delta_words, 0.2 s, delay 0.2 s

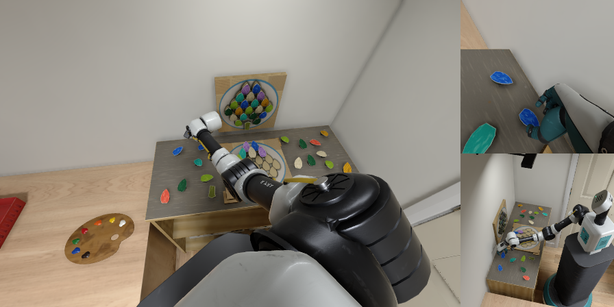R -145 699 616, 2 100 -3, -58 3 81, 26, tips 16 19 124, 15 75 125, 7 44 74, -10 40 66, -22 39 59. Base. Head -40 52. Camera 746, 0 79 61, 100 0 0

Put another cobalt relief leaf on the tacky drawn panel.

R left 1 down 5 tipaway 1 close 1t500500500i500499500m500500499r500500499l500500500 B500500500 E500500
